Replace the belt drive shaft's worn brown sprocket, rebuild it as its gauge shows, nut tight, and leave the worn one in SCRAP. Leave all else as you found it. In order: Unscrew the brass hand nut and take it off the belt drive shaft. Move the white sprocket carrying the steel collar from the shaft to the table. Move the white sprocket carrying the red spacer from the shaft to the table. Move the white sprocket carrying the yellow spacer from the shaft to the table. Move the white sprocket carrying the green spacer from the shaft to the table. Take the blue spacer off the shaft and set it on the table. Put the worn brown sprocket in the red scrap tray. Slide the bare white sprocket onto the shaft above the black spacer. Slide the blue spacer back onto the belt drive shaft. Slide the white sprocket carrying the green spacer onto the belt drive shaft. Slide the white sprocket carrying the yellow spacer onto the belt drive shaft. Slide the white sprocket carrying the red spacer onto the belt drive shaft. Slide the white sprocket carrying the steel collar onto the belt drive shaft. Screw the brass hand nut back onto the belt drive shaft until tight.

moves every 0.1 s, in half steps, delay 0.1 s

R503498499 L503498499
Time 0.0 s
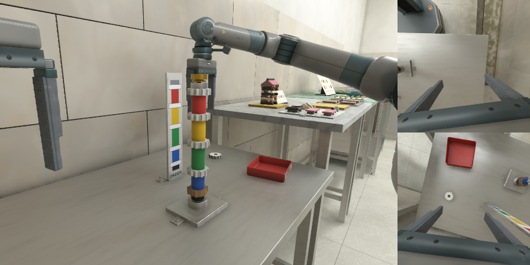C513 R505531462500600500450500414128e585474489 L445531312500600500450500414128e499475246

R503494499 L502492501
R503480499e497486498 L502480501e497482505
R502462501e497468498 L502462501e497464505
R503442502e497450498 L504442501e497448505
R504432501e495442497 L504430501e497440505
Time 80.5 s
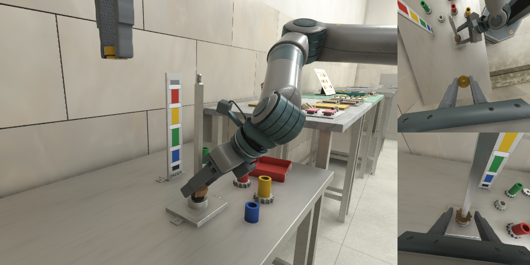C513 R501565385447571546566499575066e571476419 L471494345500600500573500432033e522430277

R503498502499500502460
R502498501500500500490
R502498501500500500490
R502498501500500500490
hold
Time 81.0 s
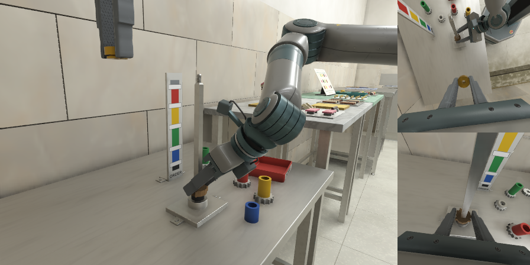C513 R501565385447571546566500575048e571477420 L471494345500600500573500432033e522430277

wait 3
R503474499
R503446499
R503408499
R503382502e513424509
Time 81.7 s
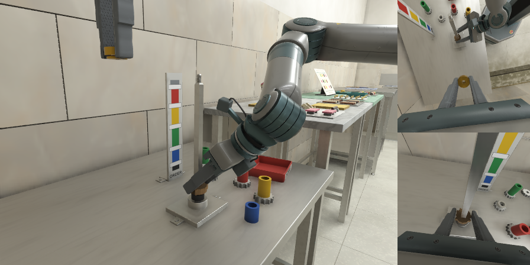C513 R501561385447571546566500576048e572473421 L471494345500600500573500432033e522430277

R503364502e518412509
R502354501e522406507
R503352499e524408507
R503350499
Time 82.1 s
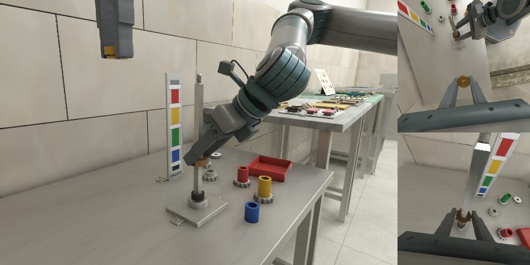C513 R501544385447571546566500576048e574462422 L471494345500600500573500432033e522430277

R503350499
R504348501
R503348499
R503348502
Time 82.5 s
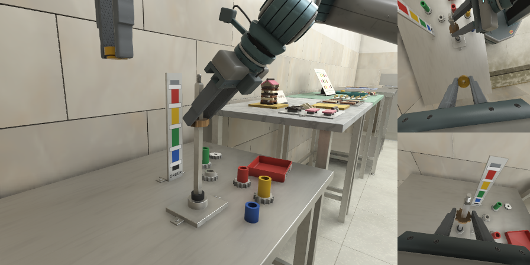C513 R501518385447571546565500576048e580445423 L471494345500600500573500432033e522430277

R503350502e535426494
R507358504e536428493
R522380517502504501500
R541410532502508501500
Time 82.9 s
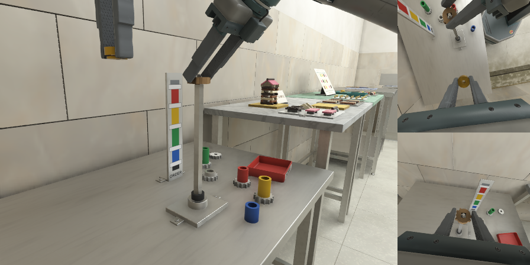C513 R501499385447571546566500576048e584436423 L471494345500600500573500432033e522430277

R569448555500516500500
R590480574500520500500
R604508589500524500500
R608532594500526500500
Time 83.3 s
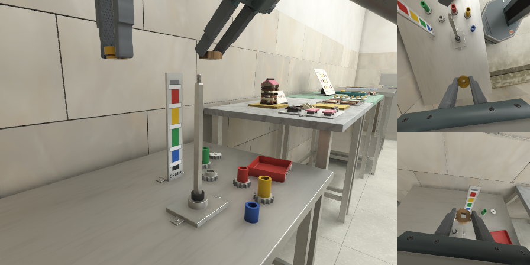C513 R509488391449571549570500571048e590429428 L471494345500600500573500432033e522430277

R604556593500526500500
R596576590501524498500
R588592588499522497500e518536567
R582600586499520497500
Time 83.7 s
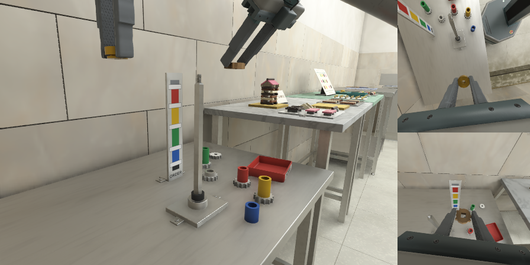C513 R524494405455570556578501562048e596429440 L471494345500600500573500432033e522430277

R580602582498520499500
R578602581500520500500
R578602581500520500500
R578604581501518498500e513560559
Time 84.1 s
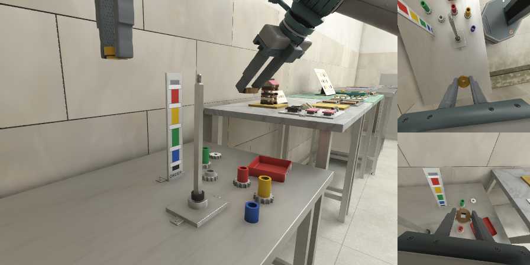C513 R536510418462571560585501553048e599436450 L471494345500600500573500432033e522430277

R578604581501518498500e516560559
R578602581500518500500e519564558
R577602580500518500500e522568560
R575602579500518500500e523572559
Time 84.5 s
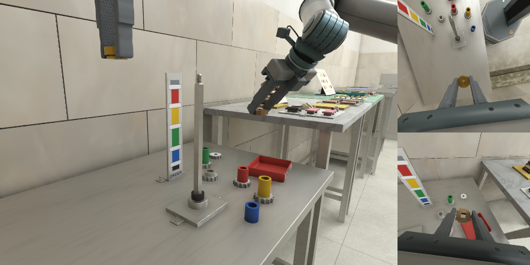C513 R549528432469570564590500544048e602448461 L471494345500600500573500432033e522430277

R573608575500518500500e521578555
R567614566498516499500e517584547
R552622552500512500500e504592534
R537624534500508500500e494596523
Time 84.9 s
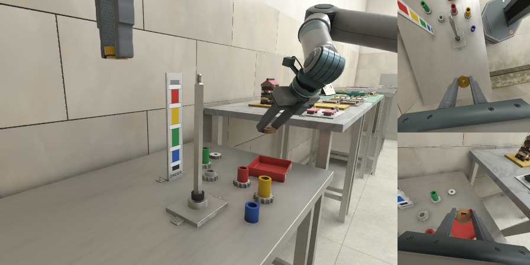C513 R558543443474571566593500536048e605456468 L471494346500600500573500432033e522430277

R523610520e488584511
R512588508500502500500
R506556502
hold
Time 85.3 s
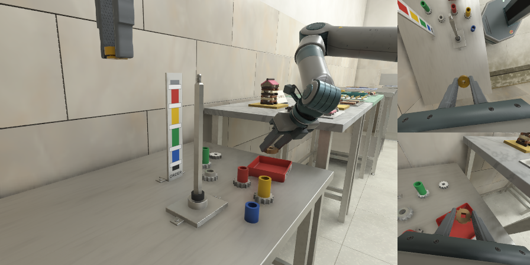C513 R563561447477570567594500533048e604469470 L471494346500600500573500432033e522430277

hold
hold
hold
hold
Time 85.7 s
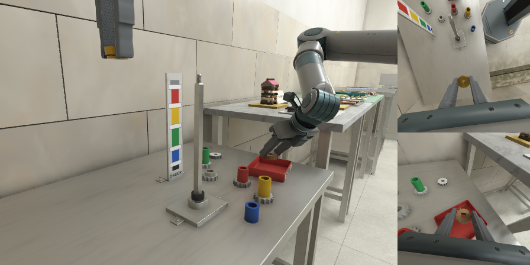C513 R563565447477571567594500533048e603473470 L471494346500600500573500432033e522430277

R501514498
R501528498
R499544497
R498550496
R498546496e488538492
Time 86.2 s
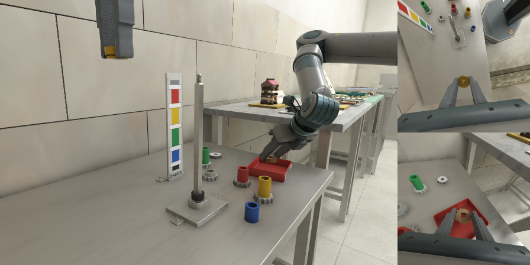C513 R563568447477571567594500533048e602476470 L471494345500600500573500432033e522430277

R501540498e490526493
Re495516497
R503512499
hold
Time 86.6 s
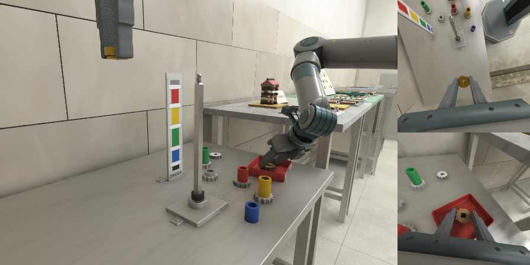C513 R562575447477571567594500533048e600480469 L471494346500600500573500432033e522430277

hold
hold
hold
R502498501500500500510
hold
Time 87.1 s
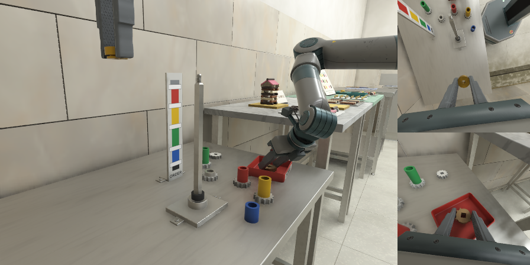C513 R563575447477571567594500533048e600481469 L471494346500600500573500432033e522430277

hold
hold
R501486498
R503464495
R500436493500498500509
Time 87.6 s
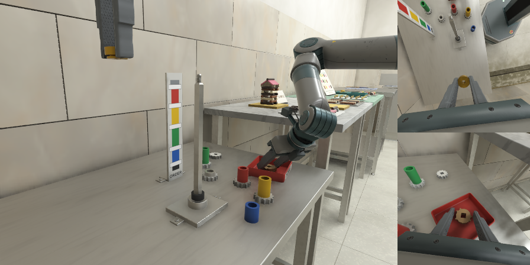C513 R562575447477571567594500533058e600481469 L471494346500600500573500432033e522430277

R495414497500494500500e516436506
R479416510500486500500e526426512
R461438527500476500500
R441466545500466500500
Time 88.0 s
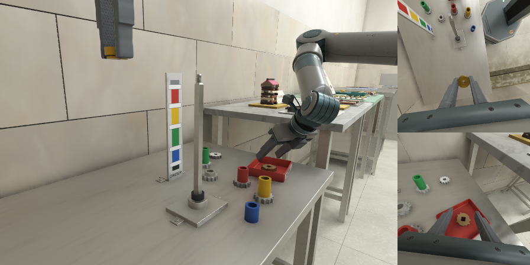C513 R561565446475571566593500536067e602472470 L471494345500600500573500432033e522430277

R427488559500458500500
R417500567500454500500e575508557
R415506570499452502500
R412508571499450502500e586528562
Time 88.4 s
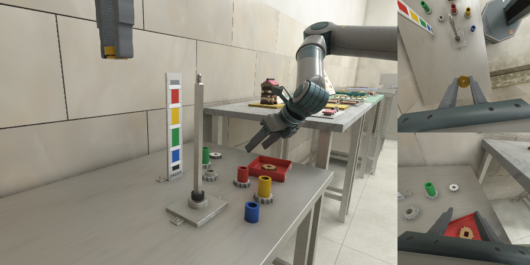C513 R551561454463571560585499553067e611467476 L471494346500600500573500432033e522430277

R412508571501448503500e583534555
R412508571501448503500e576532548
R413510569502448501500e570538542
R415510570501450503500e557538533
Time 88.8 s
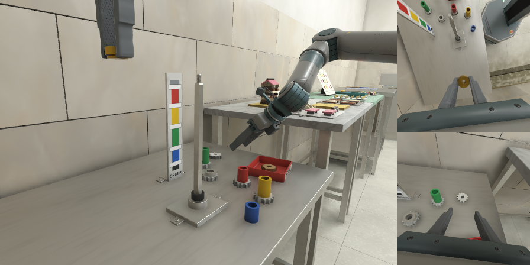C513 R537563465449571548568500573067e623471484 L471494346500600500573500432033e522430277

R420514567499456502500
R428518560499466502500
R440522554499478502500e504542505
R456522538501486503500e501542503
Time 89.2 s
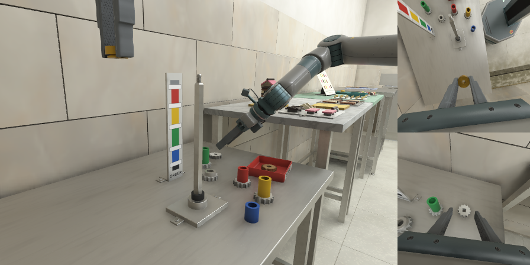C513 R524565475439571534549500587067e631475489 L471494346500600500573500432033e522430277

R474514524e497534501
Re496520499
Le497504508
R501498498500500500500
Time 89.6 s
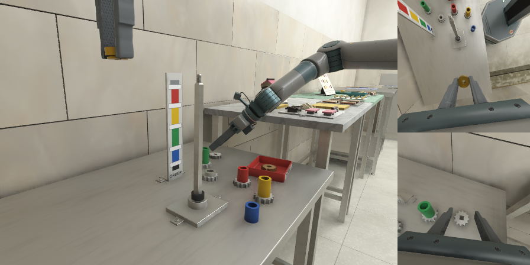C513 R519568480436571531544500590067e631480489 L471494346500600500573500432033e522430277

hold
hold
hold
R503498499
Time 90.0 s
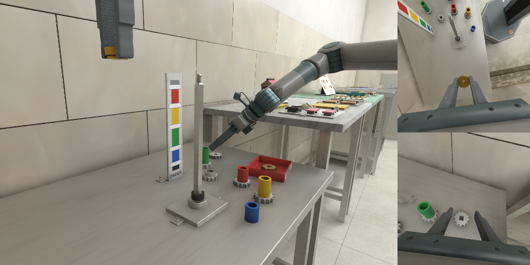C513 R518568480436571531544500590067e631481489 L471494346500600500573500432033e522430277

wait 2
R499516497
R496534495
R496548495
R497546498
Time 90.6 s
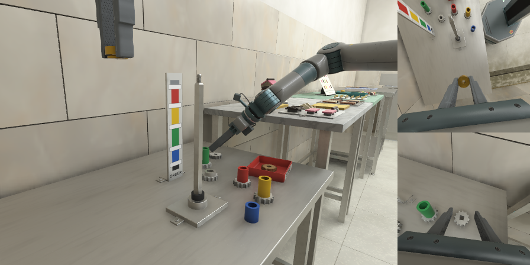C513 R518571480437571531544500590067e630484489 L471494346500600500573500432033e522430277

R499534497e487526494
Re487512494
hold
R503500499500500500460
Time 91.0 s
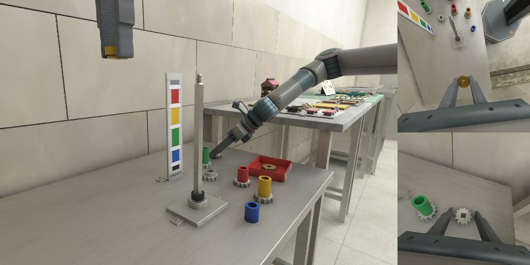C513 R518576480436571531544500590067e629487488 L471494346500600500573500432033e522430277

R502498501500500500460
R502498501500500500460
R502496501500500500490
R503496499500500500490
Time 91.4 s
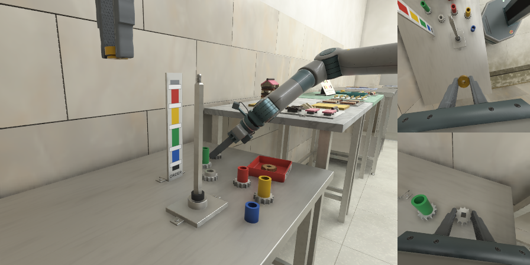C513 R518576480436571531543500590048e629487488 L471494346500600500573500432033e522430277

R501496498500500500490
R501498498
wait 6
R501496498
hold
hold
R501472498
R503446495
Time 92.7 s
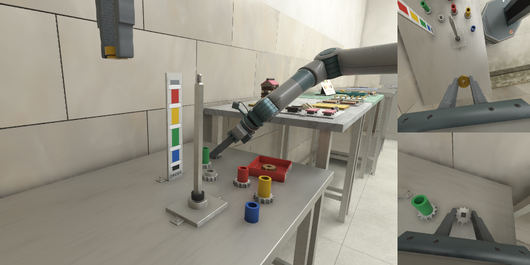C513 R518576480437571531543500590048e629486488 L471494346500600500573500432033e522430277

R503408485500502500500e506446502
R503386466500504500500e496428495
R504374440500506500500e484422487
R505378417500506500500e471424478
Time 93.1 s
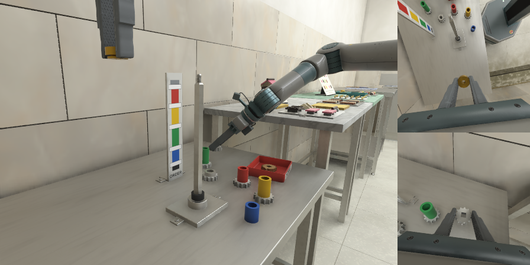C513 R518566478437571531544500590048e630480489 L471494346500600500573500432033e522430277

R504386400500508500500e461430472
R506390391500508500500e454430464
R506392386500510500500e447430457
R506394386500510500500e444428451
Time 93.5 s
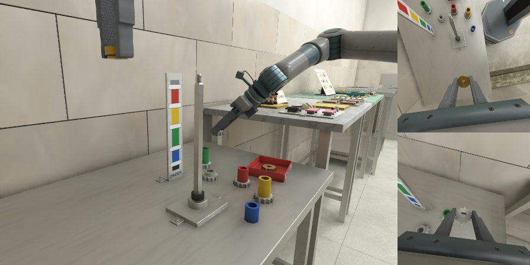C513 R518547464438571533548500588048e626468485 L471494346500600500573500432033e522430277

R507394385500510500500e441426444
R507394385500510500500
R507394385501510498500
R507394385501510498500
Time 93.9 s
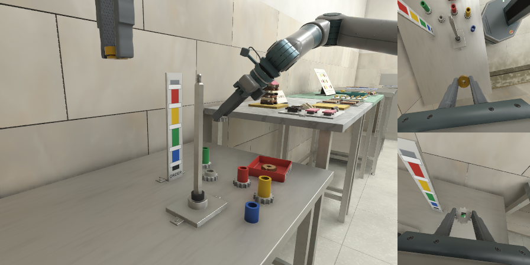C513 R518531447439571537552500585048e618456478 L471494346500600500573500432033e522430277

R507394385500508500500e444424422
R507394385500508500500e449422418
R507394385500508500500e452422413
R506396386500510500500e454426407
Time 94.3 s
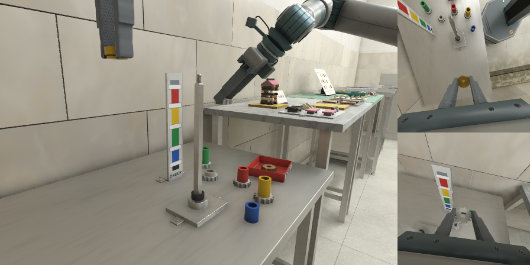C513 R519515429442571540556500583048e609444466 L471494346500600500573500432033e522430277

R503398384500510500500e456430401
R495404381500510500500e455438395
R475418380500508500500e446452387
R453438380e437472381
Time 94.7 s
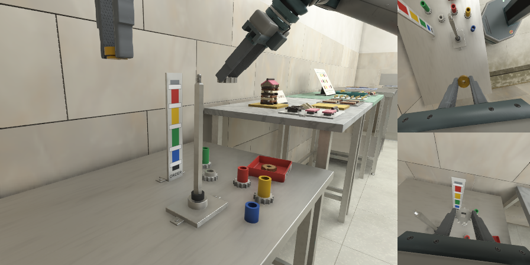C513 R519499411444571543561500580048e602433451 L471494345500600500573500432033e522430277

R428464385e430494381
R414486395e430514386
R418500414e438522401
R433504434
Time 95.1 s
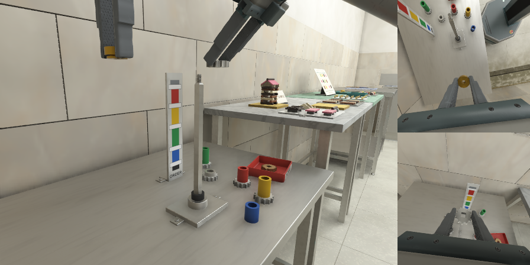C513 R508492391446571545563499578048e590430429 L471494345500600500573500432033e522430277

R459502461
R480500479
R494498494499500502500
hold
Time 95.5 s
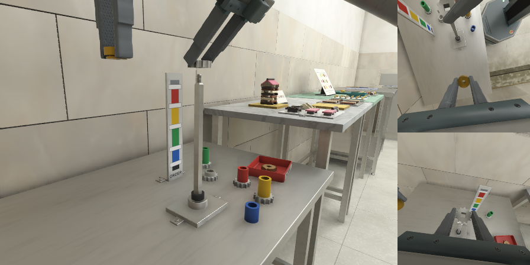C513 R501493384445571544563500578048e587432423 L471494345500600500573500432033e522430277

hold
hold
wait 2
R505498503
hold
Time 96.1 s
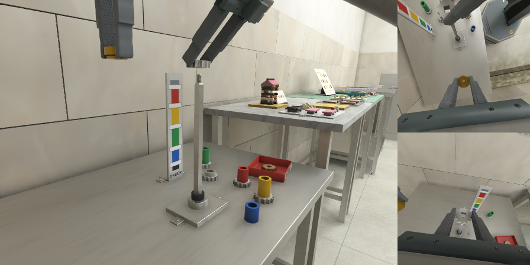C513 R500493384445571544563500578048e586432423 L471494345500600500573500432033e522430277

hold
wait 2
R504506501
R507516500502498501500
R507532500
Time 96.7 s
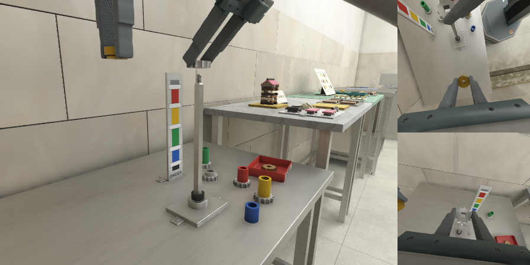C513 R500493384445571544563500578048e586432423 L471494345500600500573500432033e522430277

R504544501
R504554501
R503560499
R503572499
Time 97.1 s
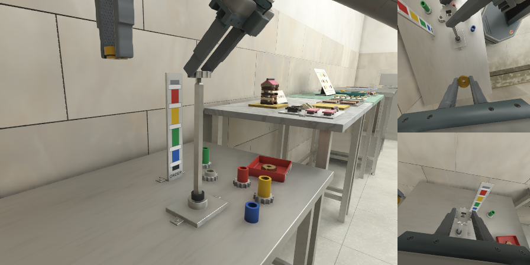C513 R501499384445570544562500578048e585435424 L471494345500600500573500432033e522430277

R503584499
R502602501
R503616502
R504626501e469572499
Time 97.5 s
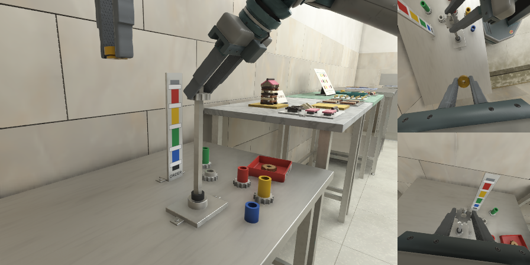C513 R501512384445570544562500578048e582441424 L471494345500600500573500432033e522430277

R504630501e468576493
R503632499e469580492
R503632499e471586493
R504630501e474588492
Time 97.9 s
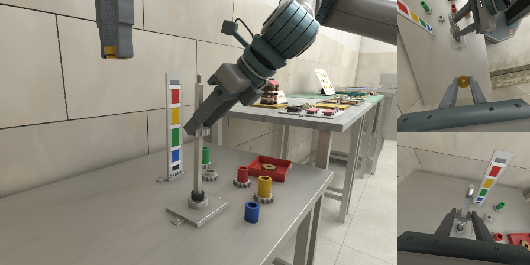C513 R501532384445570544562500578048e577452423 L471494345500600500573500432033e522430277

R504630501e477588492
R504622501e479586488
R504612501e482582488
R503588499e486568488
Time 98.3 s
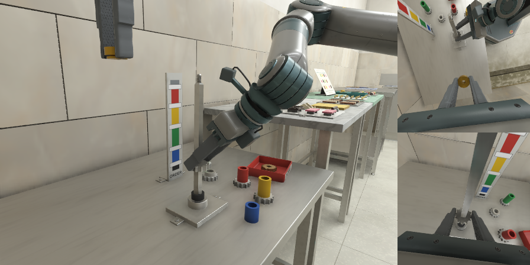C513 R501554385445570544562500578048e572469421 L471494345500600500573500432033e522430277

R503566499e491552492
R503538499
hold
hold
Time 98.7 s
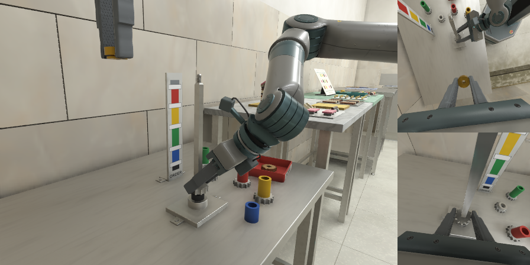C513 R501565384445570544562500578048e571474420 L471494345500600500573500432033e522430277

R503500502
hold
hold
hold
R502498501500500500518
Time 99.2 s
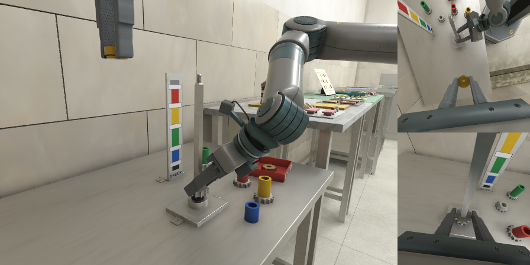C513 R501565384445570544562500578048e571475420 L471494345500600500573500432033e522430277

hold
hold
hold
R506498499
R518494488
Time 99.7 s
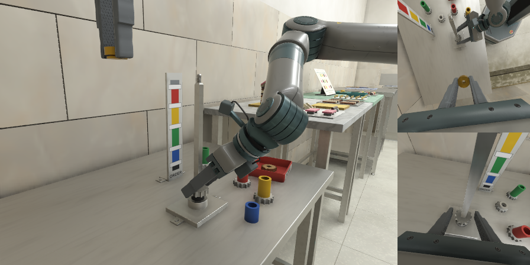C513 R501566385445571544562500578066e571475420 L471494345500600500573500432033e522430277

R537490474
R560484456
R581480443e495484475
R595472443500502500500e494482472
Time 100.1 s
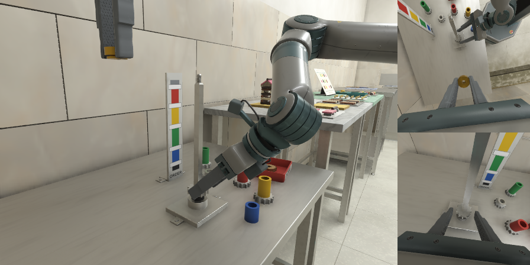C513 R506564380445571544562500578066e571474419 L471494345500600500573500432033e522430277

R603468453500506500500e497476476
R603472475500508500500
R595480494500508500500
R582494504
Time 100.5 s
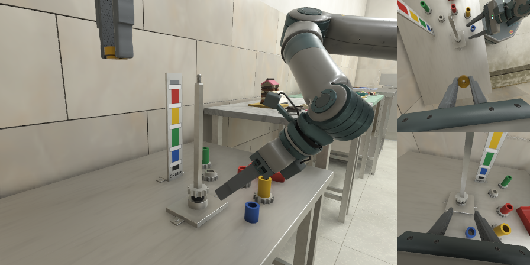C513 R521560373445571545564500577066e570471416 L471494345500600500573500432033e522430277

R565506510500504500500
R543510507
hold
R511502502
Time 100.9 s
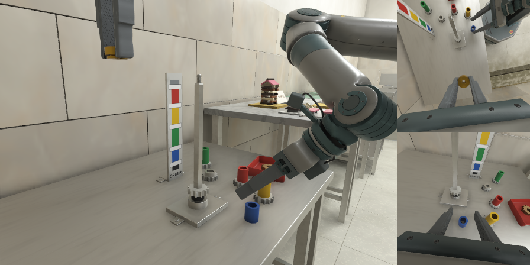C513 R531561374446570546565500576066e571471417 L471494346500600500573500432033e522430277

hold
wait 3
R503514502
R504532501
R504554501
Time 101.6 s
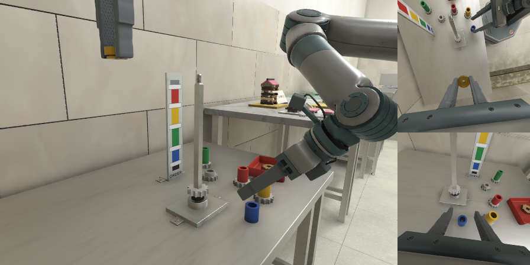C513 R531561374446571546565500576066e571472417 L471494345500600500573500432033e522430277

R503564499e493546486
R503562502
R503552499
R503532502
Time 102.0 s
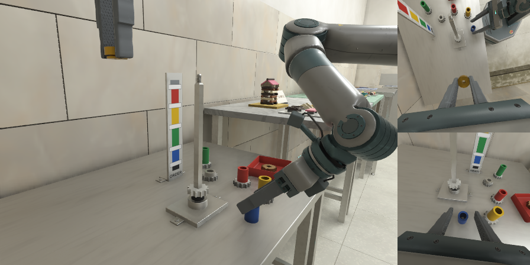C513 R532572375446570546565500576066e569480415 L471494345500600500573500432033e522430277

R503518499
hold
R503500499500500500460
R503498499500500500460
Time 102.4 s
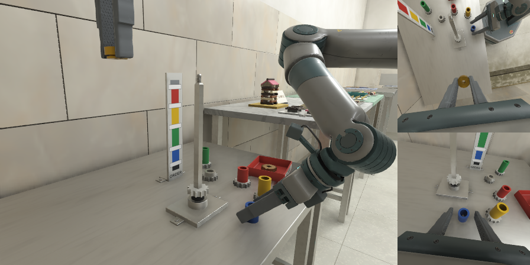C513 R532575374446571546565500576066e569481414 L471494345500600500573500432033e522430277

R502498501500500500460
R502498501500500500469
hold
hold
R502472501
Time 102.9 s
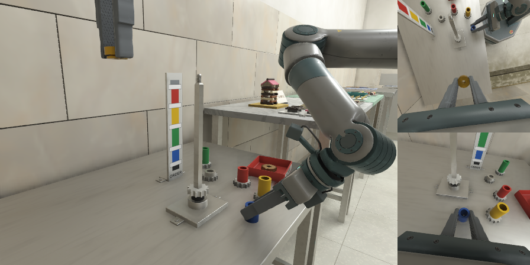C513 R532575374446571546565500576031e569481414 L471494345500600500573500432033e522430277

R502444501
R502404501
R499376502e514410522
R496356502e520394521
